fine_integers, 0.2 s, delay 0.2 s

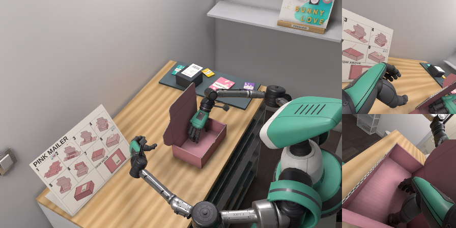R 537 -200 877, 2 1 -100, 29 96 1, 78, tips 16 0 124, 21 93 126, 4 93 125, -13 94 121, -27 93 108. L 704 37 1022, -22 -85 -48, -97 25 0, 54, tips 15 -12 124, 21 -81 126, 4 -81 125, -12 -82 122, -28 -84 110. Base. Camera 130 928 2173, 32 -65 -69, -92 -37 -8
53668,-19987,87663,4606,30925,127,7759,1627,2,12412,2110,9268,12597,409,9254,12488,-1281,9385,12146,-2714,9329,10769,70387,3735,102184,13319,-17243,7906,5404,1483,-1222,12445,2110,-8105,12550,445,-8146,12531,-1234,-8164,12173,-2768,-8387,10961,0,0,0

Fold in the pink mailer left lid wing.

53770,-20110,87025,4630,30972,-9,7617,1500,136,12427,2081,9249,12604,386,9250,12524,-1277,9343,12139,-2747,9456,10674,68845,-96,102076,13618,-16888,8202,5414,1490,-1197,12444,2106,-8121,12551,449,-8160,12533,-1230,-8180,12175,-2768,-8382,10963,5,-3,0
